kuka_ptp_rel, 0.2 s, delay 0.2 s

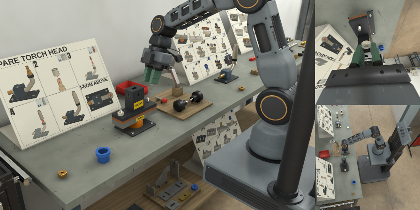R joints -5 16 104 23 60 85, 490 103 172, 1 35 -94, -100 4 1, 21. Torso joints 482. Base. Camera -273 878 616, 61 -65 -45, -73 -69 1

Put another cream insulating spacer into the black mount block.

PTP_REL {A1 0.10, A2 1.37, A3 0.24, A4 0.46, A5 -1.39, A6 -1.23}
GRIP(0.0)
